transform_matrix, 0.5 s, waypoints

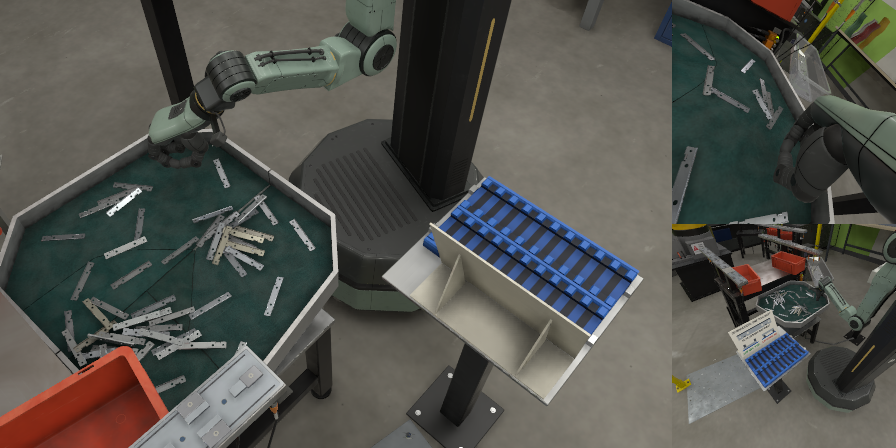R 525 32 37, 3 -2 -100, 85 -52 3, 0, tips 22 48 128, 25 62 130, 8 53 76, -14 51 68. Base. Camera 620 923 1010, -26 -52 -81, -89 45 -1
matrix: 0.521 0.853 0.029 0.525 0.854 -0.520 -0.018 0.032 0.000 0.034 -0.999 0.037; gripper: 0.000; thumb: 0.022 0.048 0.128; index: 0.025 0.062 0.130; middle: 0.008 0.053 0.076; ring: -0.014 0.051 0.068
base: 0.000 0.000 0.000

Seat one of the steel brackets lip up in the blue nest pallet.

matrix: 0.534 0.846 0.003 0.564 0.846 -0.534 -0.004 0.059 -0.002 0.005 -1.000 0.040; gripper: 0.004; thumb: 0.022 0.038 0.129; index: 0.024 0.075 0.131; middle: 0.008 0.053 0.086; ring: -0.014 0.049 0.077
base: 0.000 0.000 -0.001
